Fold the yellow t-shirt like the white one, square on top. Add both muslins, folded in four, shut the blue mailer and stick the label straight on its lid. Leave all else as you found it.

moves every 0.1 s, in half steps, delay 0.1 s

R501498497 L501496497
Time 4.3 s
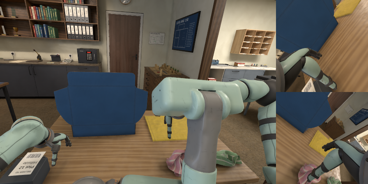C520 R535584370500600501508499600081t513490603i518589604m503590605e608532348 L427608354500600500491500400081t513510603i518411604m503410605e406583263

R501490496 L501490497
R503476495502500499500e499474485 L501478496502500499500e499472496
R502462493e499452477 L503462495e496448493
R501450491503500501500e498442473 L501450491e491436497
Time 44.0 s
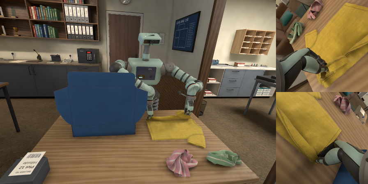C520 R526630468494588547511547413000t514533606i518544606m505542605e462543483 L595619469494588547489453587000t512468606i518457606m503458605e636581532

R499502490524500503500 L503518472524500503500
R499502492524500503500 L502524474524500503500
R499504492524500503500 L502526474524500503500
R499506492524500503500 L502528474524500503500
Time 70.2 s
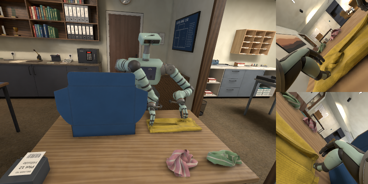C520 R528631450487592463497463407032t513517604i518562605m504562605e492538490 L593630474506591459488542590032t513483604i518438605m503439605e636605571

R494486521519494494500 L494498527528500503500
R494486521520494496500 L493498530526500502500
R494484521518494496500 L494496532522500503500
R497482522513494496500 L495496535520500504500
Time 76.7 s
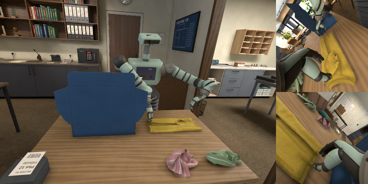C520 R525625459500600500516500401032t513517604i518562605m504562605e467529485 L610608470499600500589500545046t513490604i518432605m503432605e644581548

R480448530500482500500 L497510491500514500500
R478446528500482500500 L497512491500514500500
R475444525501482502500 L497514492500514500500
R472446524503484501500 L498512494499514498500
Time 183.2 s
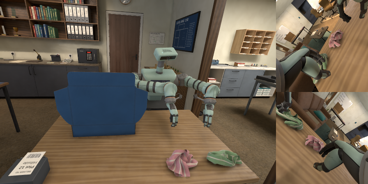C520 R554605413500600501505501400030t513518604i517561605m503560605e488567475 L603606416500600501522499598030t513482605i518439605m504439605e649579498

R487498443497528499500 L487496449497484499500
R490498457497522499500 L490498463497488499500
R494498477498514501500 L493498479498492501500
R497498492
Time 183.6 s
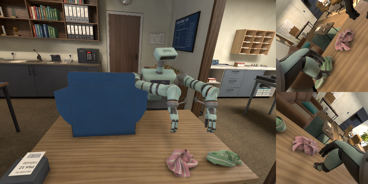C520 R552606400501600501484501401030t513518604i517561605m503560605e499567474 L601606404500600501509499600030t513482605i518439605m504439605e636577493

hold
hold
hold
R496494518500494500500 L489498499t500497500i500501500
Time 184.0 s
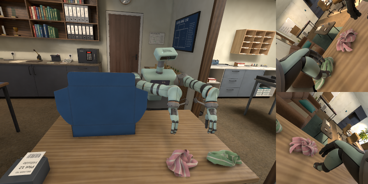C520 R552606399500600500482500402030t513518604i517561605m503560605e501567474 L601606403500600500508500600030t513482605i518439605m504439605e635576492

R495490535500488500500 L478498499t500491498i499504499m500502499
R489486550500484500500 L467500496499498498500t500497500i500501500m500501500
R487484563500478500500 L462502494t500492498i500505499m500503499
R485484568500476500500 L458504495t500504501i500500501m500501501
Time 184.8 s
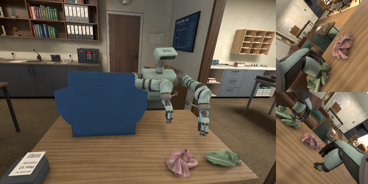C520 R548602419500600499508499400030t513518604i517561605m503560605e478565477 L588608400501600500506500600025t513479605i518442606m504441606e622576489

R482488567502476499500 L472512497
R482494567503476501500 L474516498
R482496565503478501500 L476518497500498500500
R481496563502482499500 L478518497
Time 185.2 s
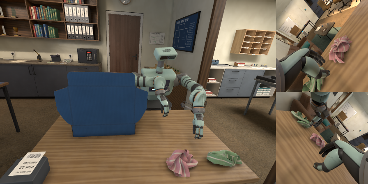C520 R544600434500600499526499403030t513518604i517561605m503560605e466563481 L581612398500600500506500600026t513480605i518441605m504441606e614576489

R478496562502484499500 L478516499
R475496563501484502500 L481516500
R472496562501484502500 L485518501497498499500
R470496561502486499500 L489522504
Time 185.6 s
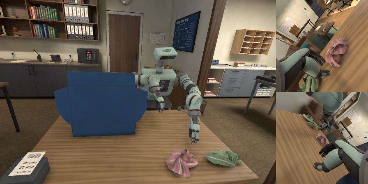C520 R538600447500600499538499408030t513518604i517561605m503560605e456563486 L576617396500600500505500600026t513480605i518441605m504441606e604577489

R468498561502486499500 L489526504496500501500
R467496559500486500500 L491530503496500501500
R466498557503486501500 L493530504496500499500e482518502
R471496547503488501500 L496524506496500499500e492518501
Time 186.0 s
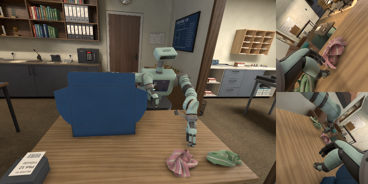C520 R531600460501600499548499412030t513518604i517561605m503560605e446561494 L573623395500600498504502600026t513480605i518441605m504441606e597578490

R480496534500492500500 L502518506e488512502
R491496518500496500500 L503508508e489506504
R498498507
hold
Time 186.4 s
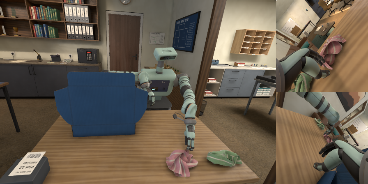C520 R526600467501600499553499415030t513518604i517561605m503560605e440561501 L572628394501600497504503600026t513480605i518441605m504441606e595581490

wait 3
R503496503
hold
hold
L504498507494500500500
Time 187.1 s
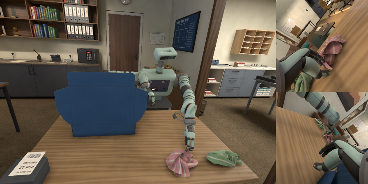C520 R526600467500600500554499416030t513518604i517561605m503560605e440560501 L572628394501600497504503600026t513480605i518441605m504441606e595581490

L503506509490500501500
L504518513486500503500
L504522511482500502500
L501522510480500502500
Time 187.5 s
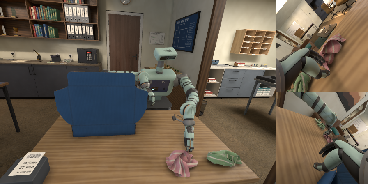C520 R526600467500600500554499416030t513518604i517561605m503560605e440560501 L573631395500599488504512599026t513480605i518441605m504441606e608586489

L499522511480502502500e535522505
L499518509482502502500e525516504
L500510506488500502500
R503496501 L502504506494500502500
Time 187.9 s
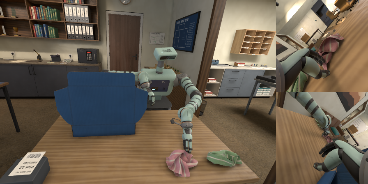C520 R526600467500600500554499416030t513518604i517561605m503560605e440560501 L572636395499596474504526596026t513480605i518441605m504441606e617591490

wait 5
L503496503
hold
hold
hold
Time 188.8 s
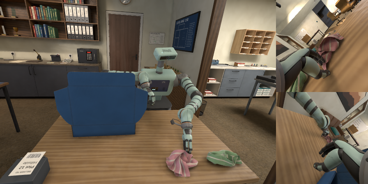C520 R526600467500600500554499416030t513518604i517561605m503560605e440560501 L572636395499596472504528596026t513480605i518441605m504441606e618592490

L503498503491500499500t500494500i500505500m500506500
L503498501485500499500
L502498499484500501500i500506500m500506500
L501498497484500501500t500495500i500506500m500506500
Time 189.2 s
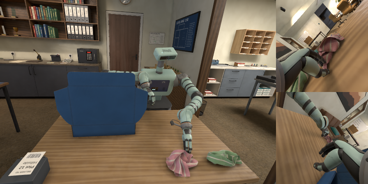C520 R526600467500600500554499416030t513518604i517561605m503560605e440560501 L572636395499594466504534594017t513475605i518445605m504446606e620593491

L501496497484500501500t500495500i500506500m500506500
L502496499482500502500t500495500i500506500m500506500
L502496499481500500500t500495500i500506500m500506500
L502496499481500500500t500495500i500506500m500506500
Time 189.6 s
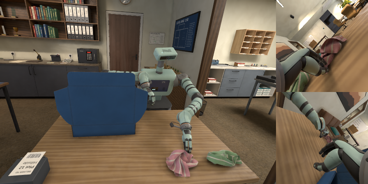C520 R526600467500600500554499416030t513518604i517561605m503560605e440560501 L573636393498589454504547588006t513470605i518452606m504452606e621596492

L502496499484500501500t500495499i500506499m500506499
L502496499484500501500t500495499i500507498m500507499
L500496500t500495500m500506499
L501496502496500501500
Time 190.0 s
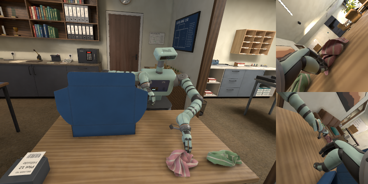C520 R526600467500600500554499416030t513518604i517561605m503560605e440560501 L573636392498582443504557582000t513466605i518458605m504459606e622600493

Lt500494500
Lt500492498i499502499
Lt501486495i499507498m500504498
Lt502478491i498513494m501507496
Lt503476490i498516493m501508496
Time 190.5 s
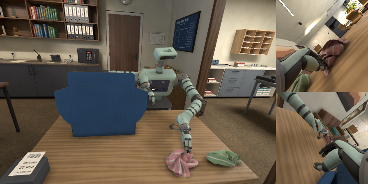C520 R526600467500600500554499416030t513518604i517561605m503560605e440560501 L572635392498582443503557582000t513464605i518457606m503461606e622601493

hold
hold
L503488508502502499500m500507496
L504478513504502499500
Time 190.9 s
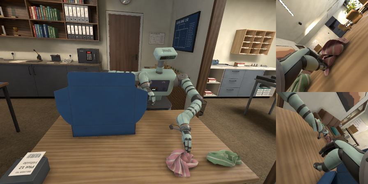C520 R526600467500600500554499416030t513518604i517561605m503560605e440560501 L572635392498582443503557582000t512461605i518457606m504462605e622601493

L504468520506504500500e522476497
L506464525508504499500t504480491
L507462527510504499500
L504458526511506501500i498516493
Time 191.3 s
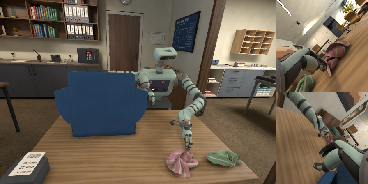C520 R526600467500600500554499416030t513518604i517561605m503560605e440560501 L573630396497584446506554584000t511460604i518457606m503463605e628596493

L506458525508506499500
L506460525508504499500t501503500i500501499m501495500
L506460525510504499500t501504500i499499500
L506462525510504499500i499499500e517466501
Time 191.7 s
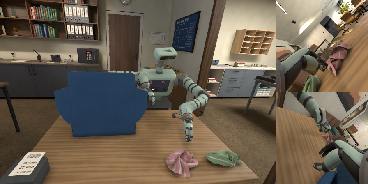C520 R526600467500600500554499416030t513518604i517561605m503560605e440560501 L574622401496588452509548587000t512460604i519458605m503463605e634591493

L505468522508504499500t500501499i500503499m500498501
L503476516t499498499i500504499m500499501
L503486509503502501500i500505499
Li499504499
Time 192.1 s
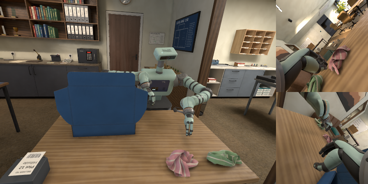C520 R526600467500600500554499416030t513518604i517561605m503560605e440560501 L575616405495590458512543590000t513462604i519456606m503460605e637585494

L501496502t500499499
Lt499500500i499501500m500498501
hold
Lt500499499i500502499m499499500
hold
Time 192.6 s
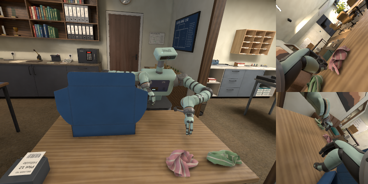C520 R526600467500600500554499416030t513518604i517561605m503560605e440560501 L575615405494591458512542590000t512463604i519457606m504460605e638585494

Lt499499499
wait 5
Lt500498499
Li500499500
hold
Lm501500500
hold
Lt500497499
R501494504 L501494504i501499500
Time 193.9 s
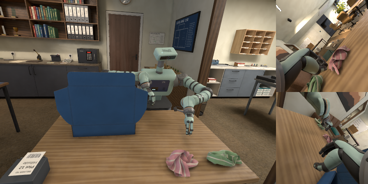C520 R526600467500600500554499416030t513518604i517561605m503560605e440560501 L575615405494591458512542590000t511464603i519459605m503459605e638585494

Re501506496 L501492504e498504494
Re502512493 Le503512491
R501496502e501520491 L501496502e506518485
Re503524491 Le508522485
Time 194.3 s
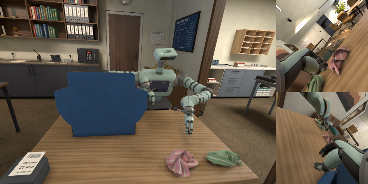C520 R526600467500600500553499415030t513518604i517561605m503560605e440561500 L575615406494591458512542590000t512464603i519459605m504459605e638586493

Re504526488 Le507524483
Re504530486 Lt499498498e506526481
R502494506500498500500e506532485 Le506528481
Re505532484 Le506528481
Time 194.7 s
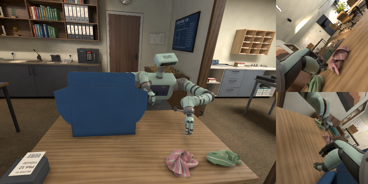C520 R526600467500600499553499415030t513518604i517561605m503560605e440567499 L575615405494591458512542590000t512464603i519459605m504459605e641591490

R501496502e506530485 L503496501t499498499e505526484
Re506526485 L501498502e501522485
R501498502 Le499516490
L501498504
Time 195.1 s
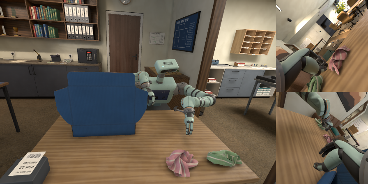C520 R526600467500600500554500416030t513518604i517561605m503560605e441573496 L575615405494591458512542590000t511465603i519459605m504459605e642596486

R501496504 L501496504
hold
R503500501
hold
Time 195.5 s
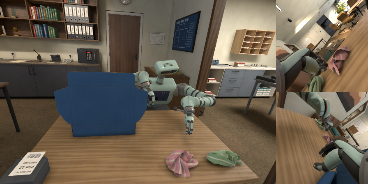C520 R526600467500600499554499416030t513518604i517561605m503560605e441573496 L575615406494591458512542590000t511465603i519459605m504459605e643597486

hold
L499502492506500498500t499499500i501497501m499498501
L499504479512502498500t499508501i501490502m499490501
L499510466518504496500t499517501i501481502m499481502
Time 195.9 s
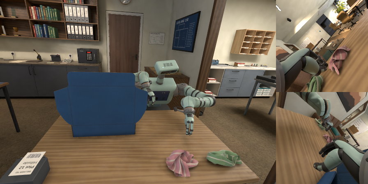C520 R526600467500600500554500416030t513518604i517561605m503560605e441573496 L575615404495591460512541591000t511465603i519459605m503459605e642597485

L498518461523506494500t500519501i500480501m500486500
L498520461526508496500i500487499m501488500
L498522467524506496500t501506500i499492498
L498524473522506497500i499497499
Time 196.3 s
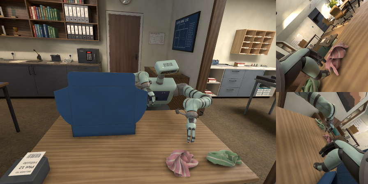C520 R526600467500600500554500416030t513518604i517561605m503560605e441573496 L575620396496597476518524596027t511482604i520441607m503443606e632595482

L499530477522506497500
L499534484518502496500i499500500
L499538490513500496500
L501540496508500497500t501499501
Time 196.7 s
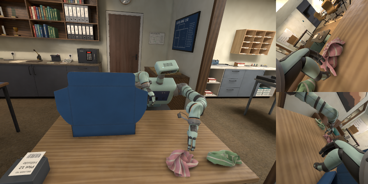C520 R526600467500600500554500416030t513518604i517561605m503560605e441573496 L574627391498600493521507597032t511483604i519438606m503439606e619595480

L503538501i499501500
L504532505
L502522506
L502510506500500500500
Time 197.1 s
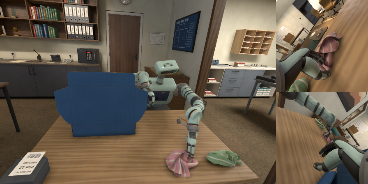C520 R526600467500600500554500416030t513518604i517561605m503560605e441573496 L574635390499600497522503598031t512483605i518439606m503439606e615599479

hold
L501498504
hold
Li500501499m500500499
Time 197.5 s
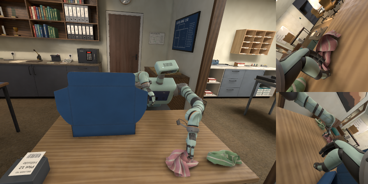C520 R526600467500600500554500416030t513518604i517561605m503560605e441573496 L574637390499600497522503598031t512482605i518439606m503440606e615600479

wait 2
Lm500499500
hold
L502498506
L502500506
Li500500501m500500501
L501500504
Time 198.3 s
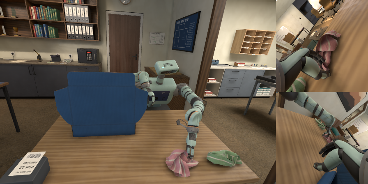C520 R526600467500600500554500416030t513518604i517561605m503560605e441573496 L574637390499600497521503598031t512482605i518440605m504439605e615600479

hold
hold
hold
L502502506i500499500
hold
